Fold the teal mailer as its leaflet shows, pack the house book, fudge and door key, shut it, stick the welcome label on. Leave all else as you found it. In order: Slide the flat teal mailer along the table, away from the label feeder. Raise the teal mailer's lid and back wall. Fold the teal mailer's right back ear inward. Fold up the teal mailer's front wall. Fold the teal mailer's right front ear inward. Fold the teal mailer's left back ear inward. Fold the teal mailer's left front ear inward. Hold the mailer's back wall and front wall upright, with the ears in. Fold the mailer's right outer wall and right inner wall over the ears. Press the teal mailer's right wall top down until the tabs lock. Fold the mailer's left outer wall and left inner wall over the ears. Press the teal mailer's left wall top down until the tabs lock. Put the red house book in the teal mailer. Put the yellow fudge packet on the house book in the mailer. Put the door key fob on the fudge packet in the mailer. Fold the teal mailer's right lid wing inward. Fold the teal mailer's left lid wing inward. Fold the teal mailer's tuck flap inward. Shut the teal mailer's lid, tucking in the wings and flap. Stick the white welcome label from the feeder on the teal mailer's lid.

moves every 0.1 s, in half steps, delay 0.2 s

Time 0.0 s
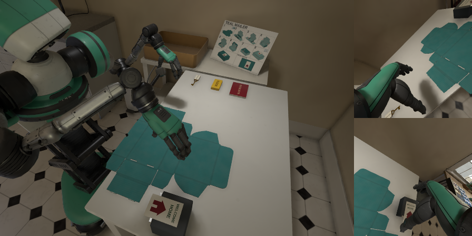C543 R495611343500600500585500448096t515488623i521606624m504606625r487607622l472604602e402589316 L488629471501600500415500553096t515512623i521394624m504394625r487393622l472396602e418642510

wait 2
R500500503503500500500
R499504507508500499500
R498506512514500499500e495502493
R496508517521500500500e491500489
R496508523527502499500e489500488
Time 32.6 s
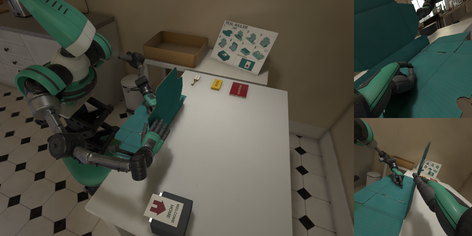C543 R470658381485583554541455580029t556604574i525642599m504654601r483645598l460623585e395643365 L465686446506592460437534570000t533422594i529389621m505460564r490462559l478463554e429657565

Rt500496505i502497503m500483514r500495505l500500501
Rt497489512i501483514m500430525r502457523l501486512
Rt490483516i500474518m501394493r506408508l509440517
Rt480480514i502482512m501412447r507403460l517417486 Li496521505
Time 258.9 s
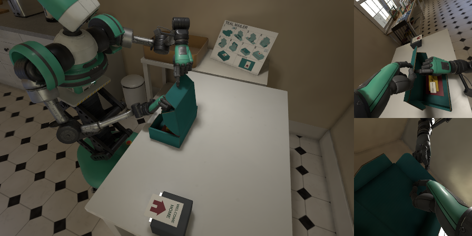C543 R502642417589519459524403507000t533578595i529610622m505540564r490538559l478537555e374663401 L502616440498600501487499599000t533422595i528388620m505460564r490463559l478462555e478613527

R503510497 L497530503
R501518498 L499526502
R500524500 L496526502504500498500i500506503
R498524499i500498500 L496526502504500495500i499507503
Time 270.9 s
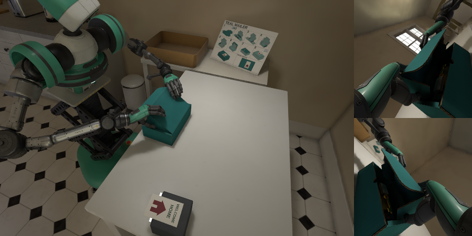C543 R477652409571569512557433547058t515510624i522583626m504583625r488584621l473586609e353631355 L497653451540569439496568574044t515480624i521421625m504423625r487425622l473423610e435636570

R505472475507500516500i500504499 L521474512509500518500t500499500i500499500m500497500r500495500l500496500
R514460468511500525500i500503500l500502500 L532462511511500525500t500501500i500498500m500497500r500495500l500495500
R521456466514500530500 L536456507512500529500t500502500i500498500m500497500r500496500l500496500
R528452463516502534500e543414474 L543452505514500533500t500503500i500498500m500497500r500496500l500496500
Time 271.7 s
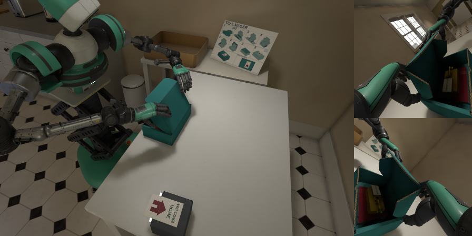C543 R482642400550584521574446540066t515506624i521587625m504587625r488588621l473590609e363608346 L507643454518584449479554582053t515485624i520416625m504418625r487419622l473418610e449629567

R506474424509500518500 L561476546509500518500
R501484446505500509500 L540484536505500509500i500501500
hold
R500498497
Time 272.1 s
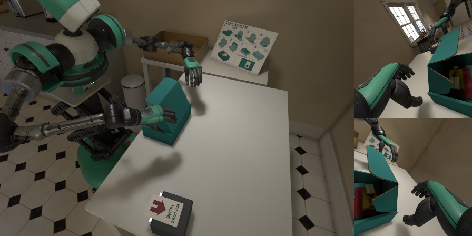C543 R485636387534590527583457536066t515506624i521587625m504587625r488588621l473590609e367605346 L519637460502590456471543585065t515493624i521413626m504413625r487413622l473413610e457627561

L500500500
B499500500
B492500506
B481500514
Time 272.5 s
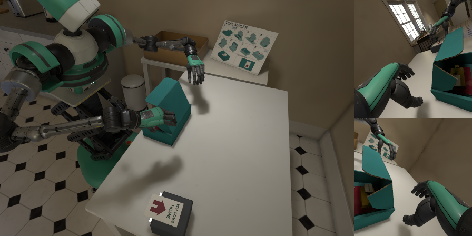C543 R485635384533590528583458536066t515506624i521587625m504587625r488588621l473590609e367605346 L521636462501590456470542586066t515493624i521413625m504413625r487412622l473414610e458626560

B475500519
B481500514
hold
R508508494502500501500
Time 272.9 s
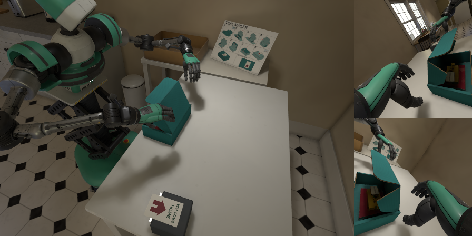C543 R482635392532590529582458539066t515506624i521587625m504587625r488588621l473590609e366605348 L514636471503590457467542585066t515493624i521413625m504413625r487412622l473414610e450626565

hold
hold
R493492505
hold
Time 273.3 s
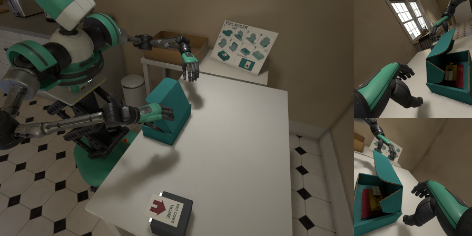C543 R483636392532590530582458539066t515506624i521587625m504587625r488588621l473590609e365605349 L515637471503590457466542585066t515493624i521413625m504413625r487412622l473414610e447626567

hold
hold
hold
hold
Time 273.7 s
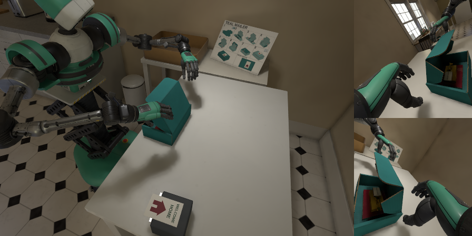C543 R482635392532590530582458539066t515506624i521587625m504587625r488588621l473590609e365605349 L514636472503590457467542584066t515493624i521413625m504413625r487412622l473414610e447626567

Lt501500500i500499500
Lt518491501i501489499m500494501r500498500
Lt545466493i503472492m500479502r499487500l498494498
Lt554442476i504460484m500454492r498468494l494484494
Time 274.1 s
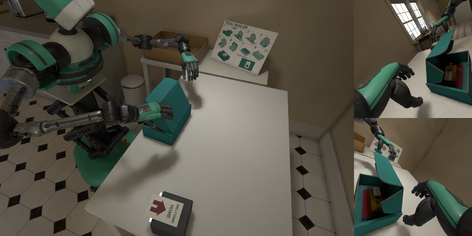C543 R482635392532590530582458539066t515506624i521587625m504587625r488588621l473590609e365605349 L514636472503590457467542584066t516493625i521412625m504413625r487412622l473414610e447626567

Lt533428459i505459476m500448481r497460487l490473486
Lt495433456i503476484m500460478r496460478l490471480
Lt482459472i501490491m500480485l492477480
Lt485483489i500497497l496487486
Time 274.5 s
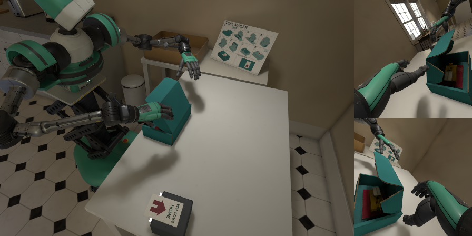C543 R482635392532590530582458539066t515506624i521587625m504587625r488588621l473590609e365605349 L514636472503590457467542584049t576426594i526365606m504360614r485374613l466393601e447626567

Lt494498501i501503502m500510508r500500499l498492491
Lt495508510i502510508m500555523r502532519l500507506
Lt489515516i502522516m501599499r505584512l507550520
Lt481520515i502524516m501592455r507599469l516582497
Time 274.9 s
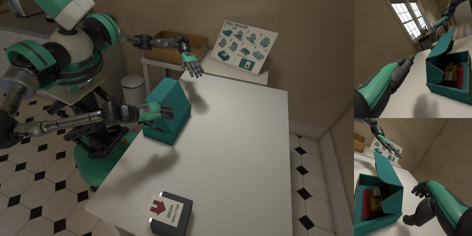C543 R482635392532590530582458539066t515506624i521587625m504587625r488588621l473590609e365605349 L514636472503590457467542584025t557399577i527362603m504356611r483360602l460376585e447626567

Lt481514509m501552442r505565441l516570462
Lt486507502i500510505r502521453l516532454
Lt495503501m500501489l505504472
Lt499503502m500499494r500500496l499500490
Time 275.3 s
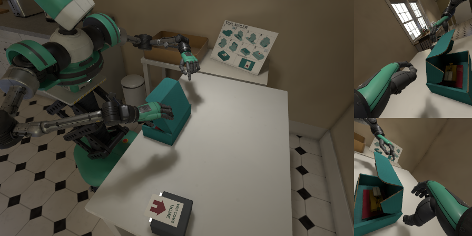C543 R482635392532590530582458539066t515506624i521587625m504587625r488588621l473590609e365605349 L514636472503590457467542584000t536418594i529387620m505460573r490463570l478462572e447626567

Ri500501500 Lt501503501l499499497
Rt519505501i501511499m500505501r500501500 Lt500502500r500499496l500499498
Rt544533493i502528492m500520502r499513500l498503499 Lr500499497
Rt553558477i504540484m500541494r497533494l495510496 Ll501500499
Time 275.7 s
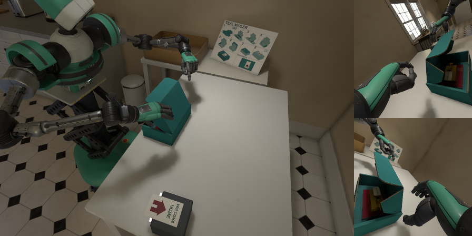C543 R482635392532590530582458539066t516506624i521588625m504587625r488588621l473590609e365605349 L514636472503590457467542584000t533421595i529390621m505460565r490463561l477463555e447626567

Rt533574460i505541476m501556478r496541487l491521488
Rt495569456i503523484m501542477r496539478l491526481
Rt482544469i501510492l493522481
Rt487517488i501505495l496512488
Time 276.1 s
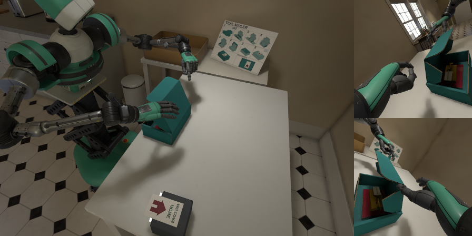C543 R482635392532590530582458539050t576573595i526635606m504641614r484627613l466606601e365605349 L514636472503590457467542584000t533422595i529390621m505460564r490462559l478462554e447626567

Rt495501501i501499501m500490508r500501500l499503496
Rt496491512i502491508m500441523r501473518l500491508
Rt488485517i502477517m500399497r505418513l507450518
Rt479480515i502474517m501408453r507400471l516420493
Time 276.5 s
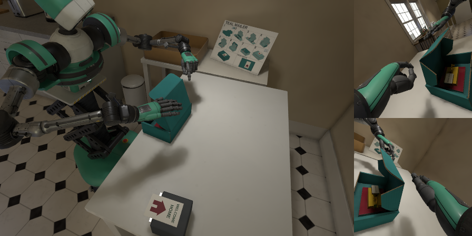C543 R482635392532590530582458539025t559601577i527639602m505644611r483641601l461622587e365605349 L514636472503590457467542584000t533422595i529390621m505460564r490462559l478462554e447626567

Rt480485508m505452440r505432443l516431459
Rt486491504i500490505m502492465r503477452l515469454
Rt495498500m499500489l504497473
Rt498498500m499500496r500500495l500501493
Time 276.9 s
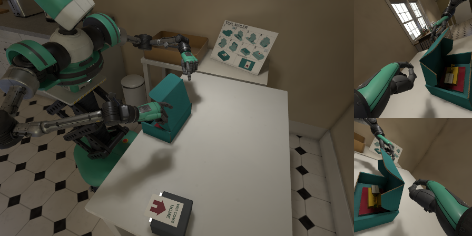C543 R482635392532590530582458539000t536581594i529612620m506540571r490537572l478537570e365605349 L514636472503590457467542584000t533422595i529390621m505460564r490462559l478462554e447626567

R503504497499498502500r500501495l500501497 L497494503503502500500
R515524489489488507500m500500498 L485472511514508499500
R527542483481478513500r500500498 L475448518524516497500
R534550484476474516500r500500499 L472440518529520496500
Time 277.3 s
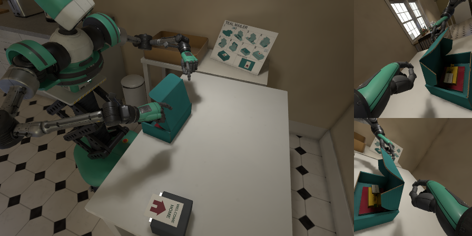C543 R482636392531590529582459541000t533578594i529610621m505540564r490537560l478538555e366605349 L514635473503591458468541585000t533422595i529390621m505460564r490462559l478462554e447626567

R533548489475474518500 L473444514530520499500
R531544494475474518500 L474448507531520500500
R530538499476474516500 L474452499531520497500
R530532504476474516500 L478460492531520497500
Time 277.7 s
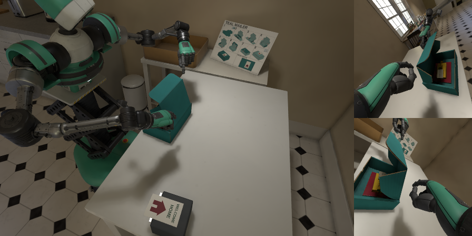C543 R488646389516597518576476561000t533578595i529609621m506540564r490537559l478538555e379607353 L508624476500597477480523595000t533422595i529390621m505460564r490462559l478462554e453619566

R531528510475472518500 L480468483528518498500
R531524516475472518500 L475482471520512498500
R532520521477476515500 L466492456511506499500
R529520534484484510500 L456498437
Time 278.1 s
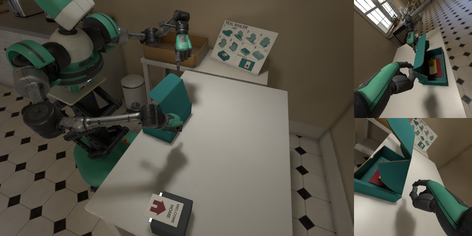C543 R494653389501600503564496577000t533578595i529609621m506540564r490537559l478538555e394606360 L504617475500600497493503600000t533422595i529390621m505460564r490462559l478462554e461613557

R527518549491490505500e543492542 L448500422
R524520565 L445504420
R522518573 L450506432
R512518567 L457512448
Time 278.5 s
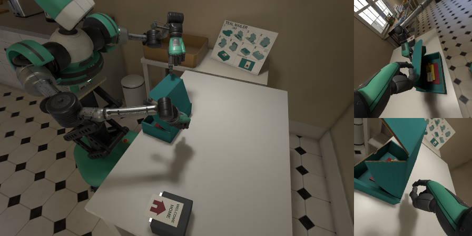C543 R499657397495600493555508583000t533578595i529609621m506540564r490537559l478538555e407604371 L494617462500600500495500600000t533422595i529390621m505460564r490462559l478462554e465613549

R500514550498500499500 L460522469
R497508526 L453536497498500499500
L445548519500500497500
L446558527501500496500
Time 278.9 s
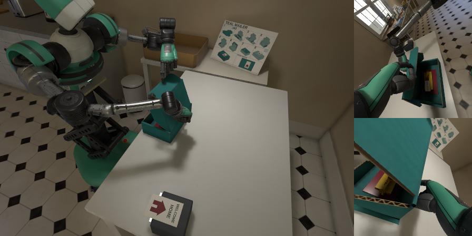C543 R501660409495600492555509583000t533578595i529609621m506540564r490537559l478538555e411606375 L486620452500600500495500600000t533422595i529390621m505460564r490462559l478462554e466616543

Ri500501500 L453564525501502496500
L467562517502502494500
R497500500i501501500 L481556510503504490500
L493546502510508479500
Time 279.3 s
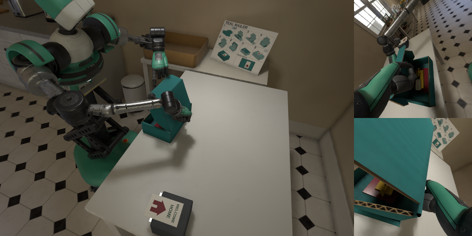C543 R501660409495600492555509583000t532578595i528610621m506540564r490537559l478538555e411606375 L475632457504600500496500600000t533422595i529390621m505460564r490462559l478462554e460620553

Rt500501500 L503536497512512471500
L509524492510512469500
R499500502 L513516490509510474500
Rt501500499i501501499 L513512490506510477500
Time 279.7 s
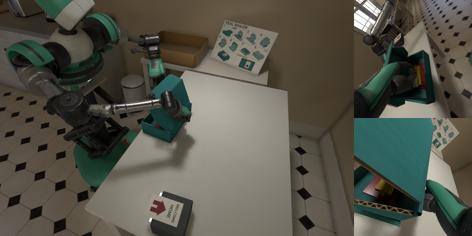C543 R501661409495600493555509583000t532578595i529610622m506540564r490537559l478538555e411606375 L475641458519598506501494600000t533422595i529390621m505460564r490462559l478462554e458622556

L513510490505508478500
Ri501500499 L511508491504508480500
L509506492504506485500
R496498502
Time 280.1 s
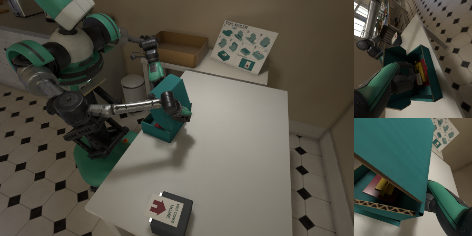C543 R501661409495600493555509583000t533579594i529611621m506540564r490537559l478538555e411606375 L478644456535593508506489599000t533422595i529390621m505460564r490462559l478462554e459623554

R492494504500502500500t500499501i501499501 L501500498501502498500
R482488509505508497500 L499500502
R471482512508512494500
R466478513507510495500e467492462
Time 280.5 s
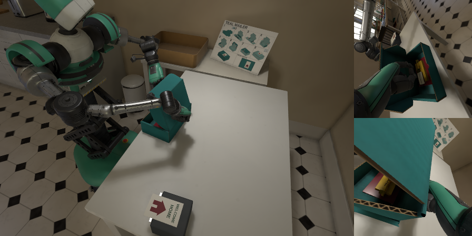C543 R500660410495600493556509582000t533578594i529610621m506540564r490537559l478538555e410606374 L479644455540591509509487599000t533422595i529390621m505460564r490462559l478462554e459623553

R471476512 L500500500
R485484508i500501500
R495494506
Rt500501500 L500500500
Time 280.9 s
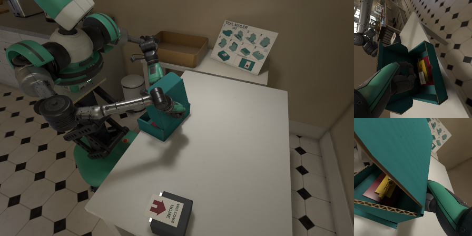C543 R494656412498600497561504579000t533578595i529609622m506540564r490537559l478538555e404605367 L479644455540591509509487599000t533422595i529390621m505460564r490462559l478462554e459623553

hold
Ri500501499
hold
R499498502 L497498500
hold
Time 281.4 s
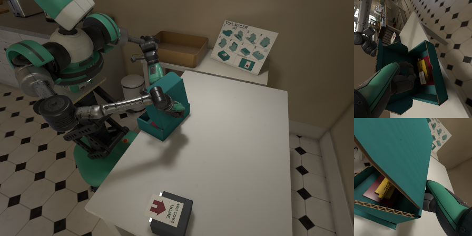C543 R494656413498600497561504579000t533578595i529610621m506540564r490537559l478538555e403604367 L479644455540591509509487599000t533422595i529390621m505460564r490462559l478462554e459623553

R499498502 L497498500
R499498502
Rt500499500
hold
R497496485i501500500 L492502506
R495492459 L482506516
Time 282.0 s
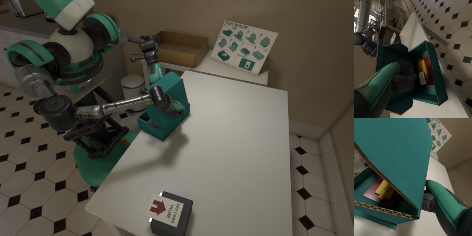C543 R494655413498600497561504579000t533578595i528610621m506540564r490537559l478538555e403604367 L479644455540591509509487599000t533422595i529390621m505460564r490462559l478462554e459623553

R484486432500502500500 L475510523
R469480416501506498500 L475512526497500503500
R460478417501508498500i499500500e442490457 L482512524495498506500
R458480428501508498500e446488462 L489512522492498509500
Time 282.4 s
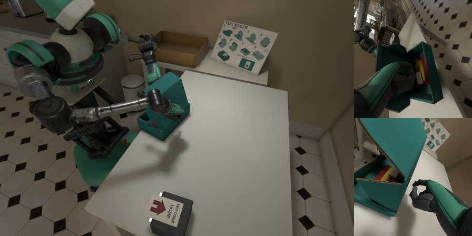C543 R492654403498600497561504579000t533578595i529610621m506540564r490537559l478538555e401604365 L475646458540591508509487599000t533422595i529390621m505460564r490462559l478462554e457623556

R462482439503508500500e452490470 L496510520491498511500
R465482442503506500500 L499508520491498511500
R457484436503508500500 L497512526491498514500
R447486424504512498500 L498516537489498517500
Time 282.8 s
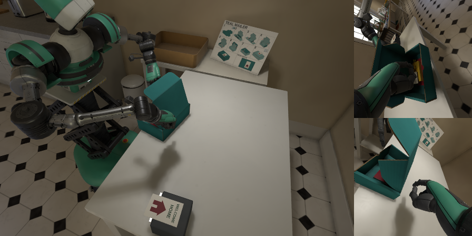C543 R484650389499600498566502575000t533578595i528610621m506540564r490537559l478538555e389602357 L473648463534594504508493599000t533422595i529390621m505460564r490462559l478462554e453621564

R436494436505514497500 L499516538487498518500
R432506469508514496500 L500512531488498514500
R431512495510514498500 L501510524491498511500
R431516502511516499500 L503510524491498511500
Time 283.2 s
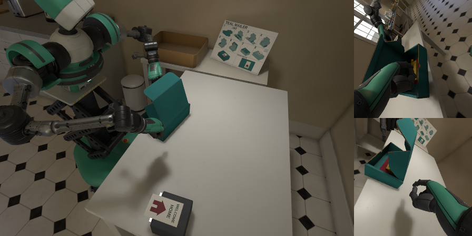C543 R473648376501600502572498570000t533578595i528610621m506540564r490537559l478538555e376602351 L472651469523597497507502600000t533422595i529390621m505460564r490462559l478462554e446615574

R433518509510514498500 L502512523491498511500
R437520523510512498500e429490495 L501514524492498509500
R439520532510510498500e436486498 L499514523492496509500
R440520534508508496500 L501514524492496509500
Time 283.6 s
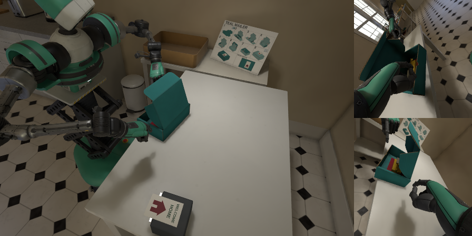C543 R459651377504600508578492562000t533578595i528610621m506540564r490537559l478538555e359603348 L472653474516598491505509600000t533422595i529390621m505460564r490462559l478462554e441608580

R441522536508506496500 L499518526492496506500
R444522545508506496500 L499522526492494506500
R448522550507504495500 L498526527492492506500
R449524551505504497500 L500528528492492506500
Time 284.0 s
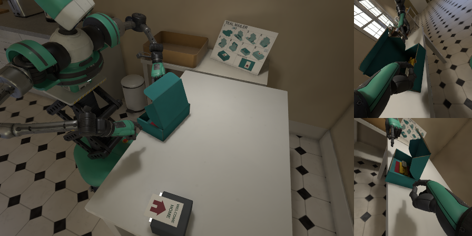C543 R447655385507599514582487556000t533578595i528610621m506540564r490537559l478538555e345600348 L472657479512598486501514599000t533422595i529390621m505460564r490462559l478462554e437600584

R448532558507504495500 L500538531489492507500
R448540574508506494500 L500550537485490511500
R459540580505508494500 L500550534487490510500
R479532574502506494500 L500538521489492507500
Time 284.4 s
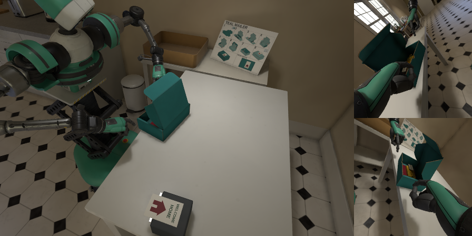C543 R437661396511598518583481553000t533578595i528610621m506540564r490537559l478538555e336598350 L472664484508598480494521598000t533422595i529390621m505460564r490462559l478462554e434591587

R496526567501504496500 L501528508493494505500
R503524562501504496500 L500524503495496503500
R504528564501504496500 L506526500496496502500
R506536565502506494500 L514528493
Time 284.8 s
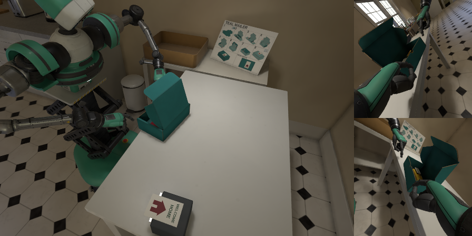C543 R433668411515597519584477549000t533577595i528610621m506540564r490537559l478538555e335600350 L472672488505596474487527596000t533422595i529390621m505460564r490462559l478462554e433590587

R515542544498506490500 L520530485
R530542507490504487500 L531528479
R535532480488502490500 L529520478
R530516473 L521510481
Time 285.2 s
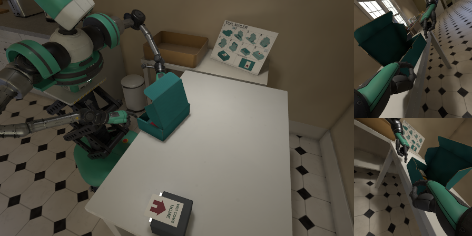C543 R436675422521596518585473546000t533577595i528610621m506540564r490537559l478538555e343608350 L475677487504596472486528595000t533422595i529390621m505460564r490462559l478462554e434597586

R523502472 L511500483
R520498473 L506498484
R521498468 L503498481
R524498465e509484495 L502500478
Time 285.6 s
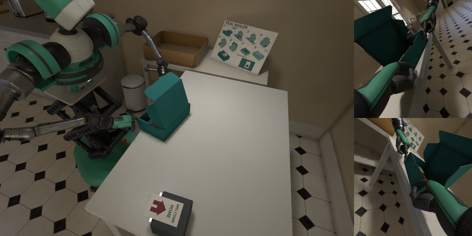C543 R442678417524596513584473547000t533577595i529610621m506540564r490537559l478538555e346611350 L479679483504596472486528595000t533422595i529390621m505460564r490462559l478462554e437605584

R524498465500502500500e509484495 L502500478
R523498467 L501500480
R518500473i500500501 L501500483
R513500482 L500500487
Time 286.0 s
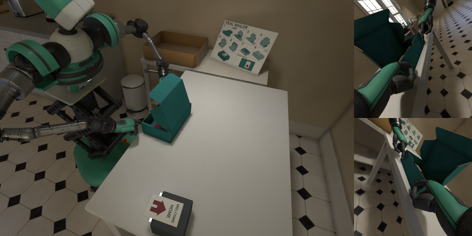C543 R446678410524596513584473546000t533577595i529610621m506540564r490537559l478538555e348609349 L480679478504596472486528595000t533422595i529390621m505460564r490462559l478462554e438609582

R504498493 L497496495
R492492501i500501499 L489492504502500501500
R482482487499498502500i499500499 L491486516500498500500
R475468461499492502500 L500482531498496499500
